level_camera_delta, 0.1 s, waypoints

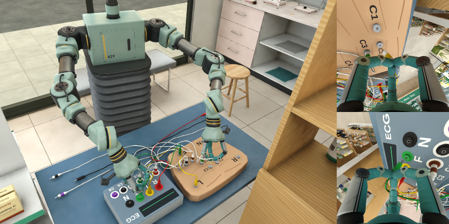R -67 803 578, 51 83 -23, -2 29 96, 1, tips 0 -9 132, 6 3 130, -8 6 133. L 217 819 740, 5 88 -47, 91 -23 -35, 1, tips 0 8 133, 6 -4 130, -7 -7 133. Base. Camera 929, 2 61 79, 100 -4 0

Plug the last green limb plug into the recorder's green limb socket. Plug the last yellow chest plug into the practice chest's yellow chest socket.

R497505502500499500499t500505497i495497497m507494494 L503505502501501500499t500494496i496502497m508507493 B500500500
